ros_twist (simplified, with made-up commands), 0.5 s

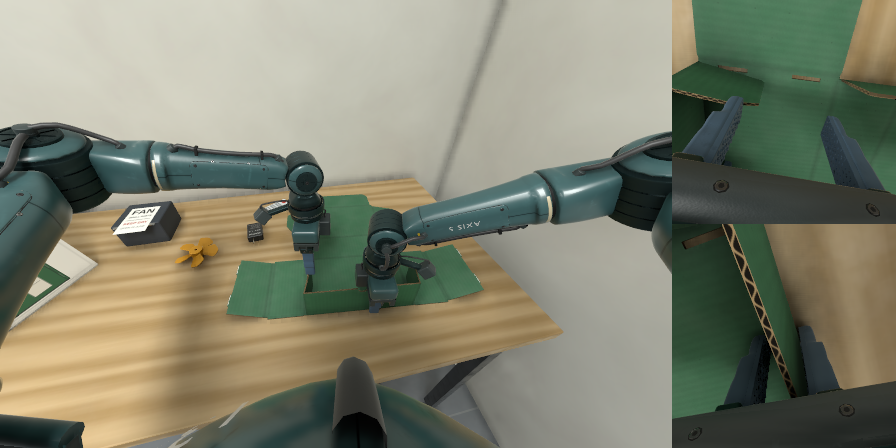R 393 -58 15, 0 1 -100, -99 -10 0, 27. L 456 85 84, -1 0 -100, 100 7 -1, 69. Base. Head 4 40. Camera 113 6 473, 76 5 -64, 7 -100 0

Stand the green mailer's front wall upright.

right_twist: {linear: {x: -0.021, y: -0.002, z: 0.015}, angular: {x: 0.00, y: -0.03, z: 0.10}}
right_gripper: {position: 0.000}
left_twist: {linear: {x: 0.002, y: 0.000, z: 0.000}, angular: {x: 0.00, y: 0.00, z: 0.00}}
left_gripper: {position: 0.070}
cmd_vel: {linear: {x: 0.000, y: 0.000}, angular: {z: 0.000}}
head: {pan: 0.00, tilt: 0.00}
